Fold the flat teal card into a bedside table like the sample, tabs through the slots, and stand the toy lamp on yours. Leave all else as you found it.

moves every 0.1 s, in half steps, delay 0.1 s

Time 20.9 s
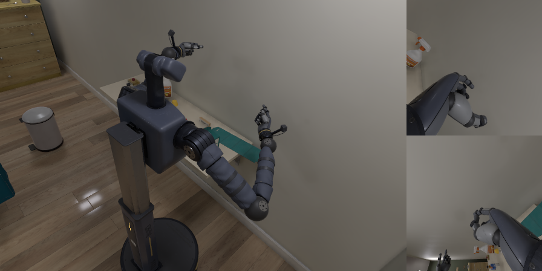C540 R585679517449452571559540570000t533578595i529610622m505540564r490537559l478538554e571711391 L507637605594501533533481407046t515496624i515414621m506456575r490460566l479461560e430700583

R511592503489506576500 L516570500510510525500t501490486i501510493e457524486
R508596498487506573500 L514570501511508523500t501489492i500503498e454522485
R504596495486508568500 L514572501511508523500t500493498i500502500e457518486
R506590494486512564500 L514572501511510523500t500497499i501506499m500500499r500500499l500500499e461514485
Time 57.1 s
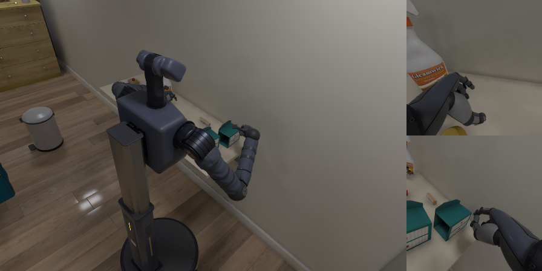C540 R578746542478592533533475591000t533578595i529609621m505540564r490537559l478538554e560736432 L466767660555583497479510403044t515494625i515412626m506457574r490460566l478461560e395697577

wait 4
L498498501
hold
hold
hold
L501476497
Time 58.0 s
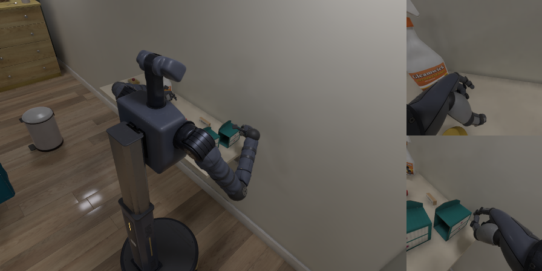C540 R578746542478592533533475591000t533578595i529609621m505540564r490537559l478538554e560736432 L466767660555583497479510403046t515495625i515412626m506457574r490460566l478461560e395697577

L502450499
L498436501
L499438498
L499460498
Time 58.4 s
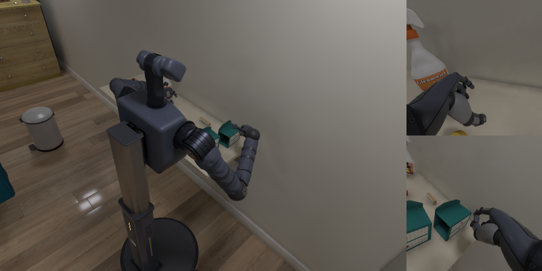C540 R578746542478592533533475591000t533578595i529609621m505540564r490537559l478538554e560736432 L466758660555583497479510403046t515495625i515412626m506457574r490460566l478461560e392690577

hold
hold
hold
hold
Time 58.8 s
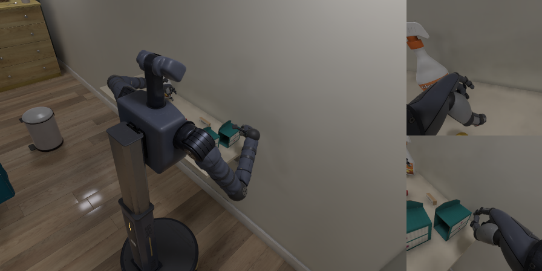C540 R578746542478592533533475591000t533578595i529609621m505540564r490537559l478538554e560736432 L465753660555583497479510403046t515495625i515412626m506457574r490460566l478461560e390687577

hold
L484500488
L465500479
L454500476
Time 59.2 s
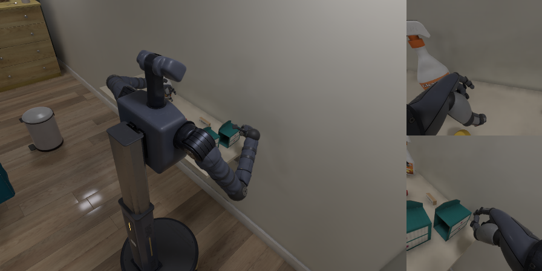C540 R578746542478592533533475591000t533578595i529609621m505540564r490537559l478538554e560736432 L464754659555583497479510403046t515495625i515412626m506457574r490460566l478461560e389687577

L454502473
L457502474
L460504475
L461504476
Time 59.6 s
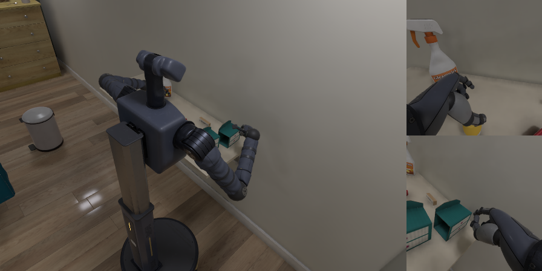C540 R578746542478592533533475591000t533578595i529609621m505540564r490537559l478538554e560736432 L453754653555583497479510403046t515495625i515412626m506457574r490460566l478461560e381683572

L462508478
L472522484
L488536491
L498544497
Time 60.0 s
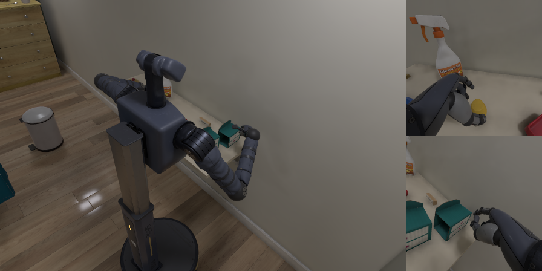C540 R578746542478592533533475591000t533578595i529609621m505540564r490537559l478538554e560736432 L446758648555583497479510403046t515495625i515412626m506457574r490460566l478461560e376681569

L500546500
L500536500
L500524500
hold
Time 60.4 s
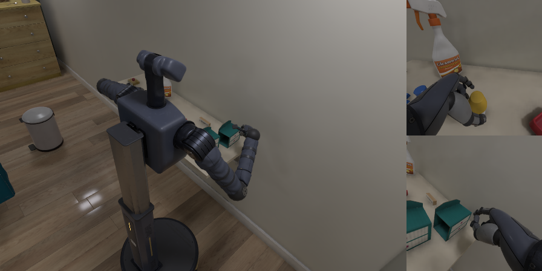C540 R578746542478592533533475591000t533578595i529609621m505540564r490537559l478538554e560736432 L446766648555583497479510403046t515495625i515412626m506457574r490460566l478461560e378689568

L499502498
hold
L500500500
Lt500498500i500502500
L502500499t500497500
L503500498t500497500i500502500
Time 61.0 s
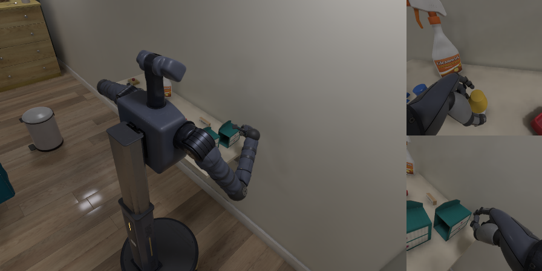C540 R578746542478592533533475591000t533578595i529609621m505540564r490537559l478538554e560736432 L446767648555583497479510403045t515495625i515412626m506457574r490460566l478461560e378690568

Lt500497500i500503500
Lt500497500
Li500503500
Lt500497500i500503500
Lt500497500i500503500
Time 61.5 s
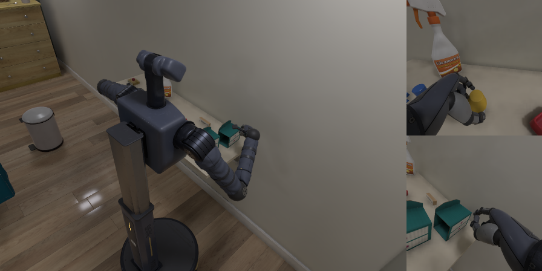C540 R578746542478592533533475591000t533578595i529609621m505540564r490537559l478538554e560736432 L446767648555583497479510403038t515490625i515417626m506457574r490460566l478461560e378690568

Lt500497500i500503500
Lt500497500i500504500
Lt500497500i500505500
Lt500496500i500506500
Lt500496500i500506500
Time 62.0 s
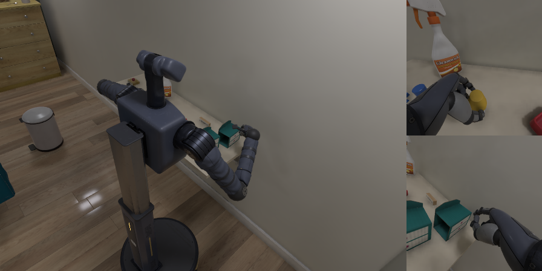C540 R578746542478592533533475591000t533578595i529609621m505540564r490537559l478538554e560736432 L446767648555583497479510403031t515486625i515422626m506457574r490460566l478461560e378690568

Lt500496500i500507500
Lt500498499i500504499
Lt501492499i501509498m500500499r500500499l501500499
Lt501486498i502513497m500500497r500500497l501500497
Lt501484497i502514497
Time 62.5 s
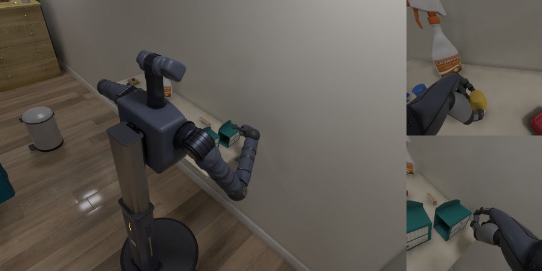C540 R578746542478592533533475591000t533578595i529609621m505540564r490537559l478538554e560736432 L446767648555583497479510403027t515484624i515427625m506457574r490460566l479461560e378690568

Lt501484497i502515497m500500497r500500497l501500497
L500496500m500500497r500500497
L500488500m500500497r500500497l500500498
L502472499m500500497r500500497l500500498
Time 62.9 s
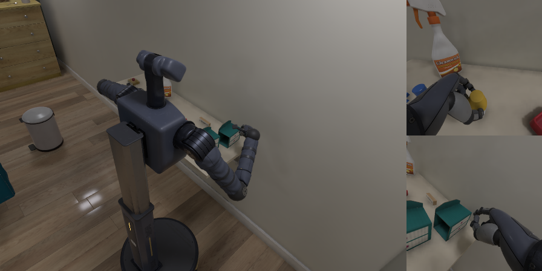C540 R578746542478592533533475591000t533578595i529609621m505540564r490537559l478538554e560736432 L446767648555583497479510403025t515482624i515427625m506456570r490460562l479461556e378690568

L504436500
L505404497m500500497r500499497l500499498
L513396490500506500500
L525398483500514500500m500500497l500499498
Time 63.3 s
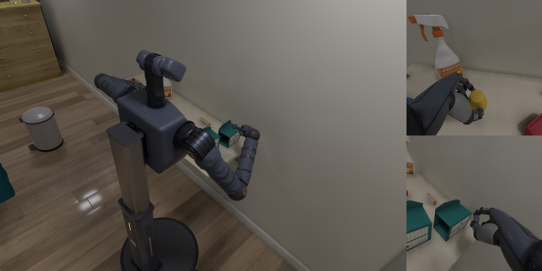C540 R578746542478592533533475591000t533578595i529609621m505540564r490537559l478538554e560736432 L447754648555583497479510403025t515482624i515427625m506456566r490460559l479460553e375679568

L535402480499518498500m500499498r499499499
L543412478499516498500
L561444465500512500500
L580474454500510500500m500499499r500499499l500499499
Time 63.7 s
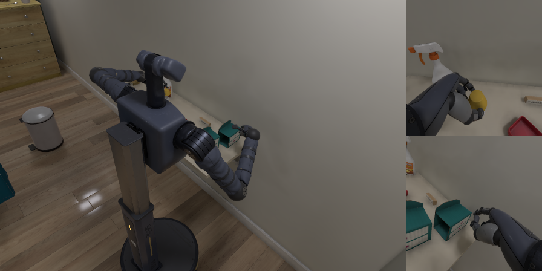C540 R578746542478592533533475591000t533578595i529609621m505540564r490537559l478538554e560736432 L454733644555583491468510406026t515482624i515427625m506456563r490458557l478459552e372671566

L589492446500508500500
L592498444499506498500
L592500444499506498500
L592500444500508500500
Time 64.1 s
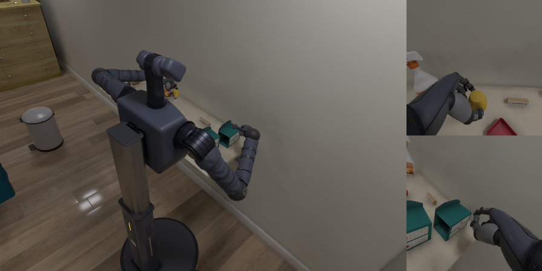C540 R578746542478592533533475591000t533578595i529609621m505540564r490537559l478538554e560736432 L470730634554584488463510408026t515482624i515427625m506455562r490458556l478458551e375674569

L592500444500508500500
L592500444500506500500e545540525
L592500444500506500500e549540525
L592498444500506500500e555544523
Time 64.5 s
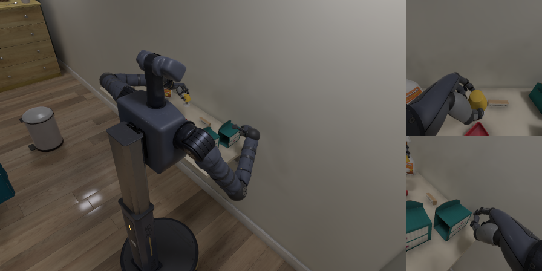C540 R578746542478592533533475591000t533578595i529609621m505540564r490537559l478538554e560736432 L493730620553583484458510410026t515482624i515427625m506455562r490458556l478458551e383683574

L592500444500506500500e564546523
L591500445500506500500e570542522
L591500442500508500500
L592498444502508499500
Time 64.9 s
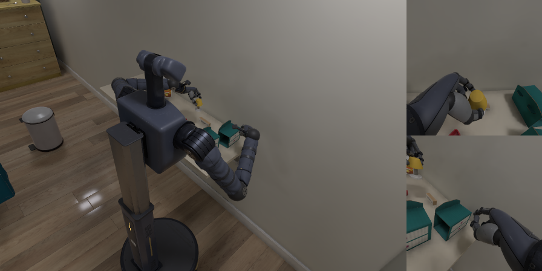C540 R578746542478592533533475591000t533578595i529609621m505540564r490537559l478538554e560736432 L513730607552583482453510412026t515482624i515427625m506455562r490458556l478458551e397693579

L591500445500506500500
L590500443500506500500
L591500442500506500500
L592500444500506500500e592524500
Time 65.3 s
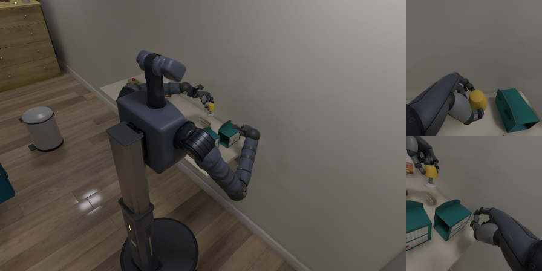C540 R578746542478592533533475591000t533578595i529609621m505540564r490537559l478538554e560736432 L534730595551583479449510415026t515482624i515427625m506455562r490458556l478458551e416702581

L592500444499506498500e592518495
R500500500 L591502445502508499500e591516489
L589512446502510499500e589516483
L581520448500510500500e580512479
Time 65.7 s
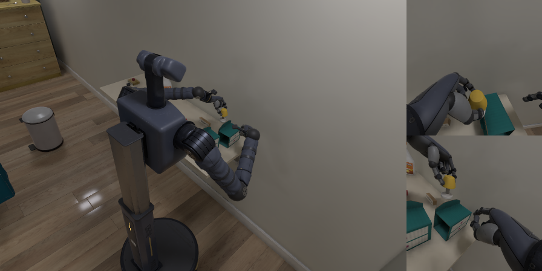C540 R578746542478592533533475591000t533578595i529609621m505540564r490537559l478538554e560736432 L554730583550583477444510418026t515482624i515427625m506455562r490458556l478458551e436706580

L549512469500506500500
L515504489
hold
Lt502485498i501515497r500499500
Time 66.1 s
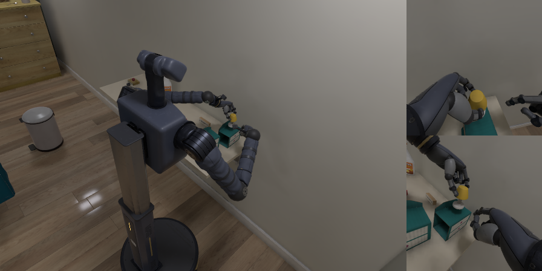C540 R579746542478592533533475591000t533578595i529609621m505540564r490537559l478538554e560736432 L566733575548584474440510420026t515482624i515427625m506455562r490458556l478458551e447708577

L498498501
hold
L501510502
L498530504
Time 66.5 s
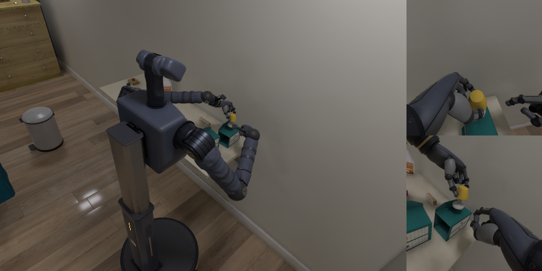C540 R578746542478592533533475591000t533578595i529609621m505540564r490537559l478538554e560736432 L566733575549583474440510420026t516483625i514427625m506455562r490457556l478458551e447708577

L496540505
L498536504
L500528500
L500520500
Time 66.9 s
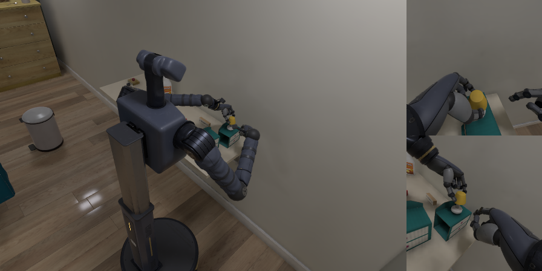C540 R578746542478592533533475591000t533578595i529609621m505540564r490537559l478538554e560736432 L565740576549583474440510420026t516482625i514427625m506455562r490457556l478458551e446711575

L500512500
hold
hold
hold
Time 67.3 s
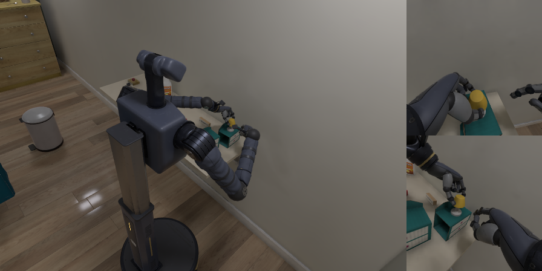C540 R578746542478592533533475591000t533578595i529609621m505540564r490537559l478538554e560736432 L565743576549583474440510420026t516482625i514427625m506455562r490457556l478458551e446712575

hold
L499502498t499485497
hold
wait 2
Lt500492499i501508499
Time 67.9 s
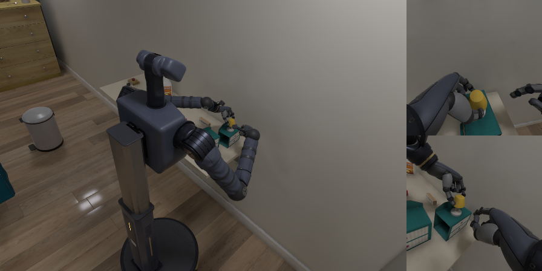C540 R578746542478592533533475591000t533578595i529609621m505540564r490537559l478538554e560736432 L565743576549583474440510420027t516483624i514427626m506455562r490457556l478458551e446713575

Lt501500500i500501500
Lt500502500i500499500
Lt500503500i500498500
Lt500503500i500497500
Lt499507500i500491500m500501503r500501502l500501501
Lt499514500i500484500m500501506r500500504l501502505
Lt500512500i501486500r500501504l501502505
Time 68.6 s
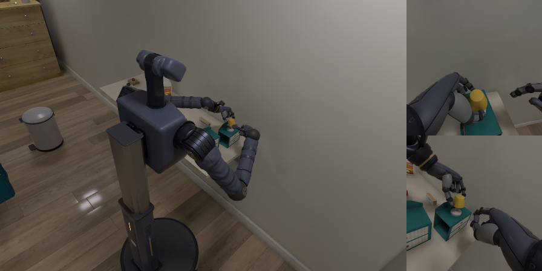C540 R578746542478592533533475591000t533578595i529609621m505540564r490537559l478538554e560736432 L565744576549583474440510420034t516487625i514421626m506455563r490457557l478459551e446713575

Lt500507500m500500506r500503504l501502504
Lm500500505r500503504l500500504
Lm500501505r500501505
L500498500l500500502
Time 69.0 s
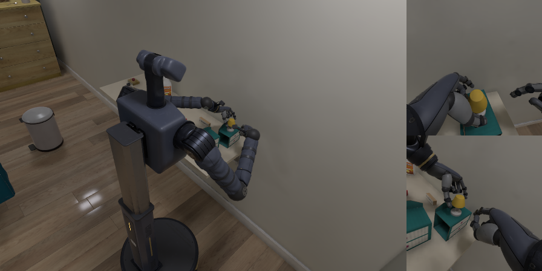C540 R578746542478592533533475591000t533578595i529609621m505540564r490537559l478538554e560736432 L565743576549583474440510420052t515499625i515408626m506456571r490460562l479461557e446713575

L500488500l500500501
L500474500
L494458506
L483442514e485470522
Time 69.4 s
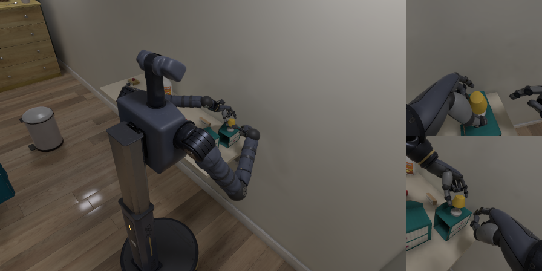C540 R578746542478592533533475591000t533578595i529609621m505540564r490537559l478538554e560736432 L565741576549583474440510420052t515499625i515408626m506457574r490460566l478461559e446712575

L465438520e469464527
L445444525
L435456528
L433470527
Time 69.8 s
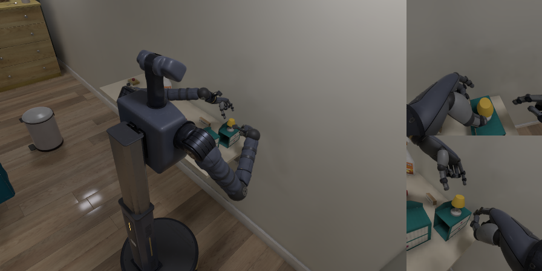C540 R578746542478592533533475591000t533578595i529609621m505540564r490537559l478538554e560736432 L558728580549583474440510420052t515499625i515408626m506457574r490460566l478461559e440705580

L449484520
L477494509
hold
hold
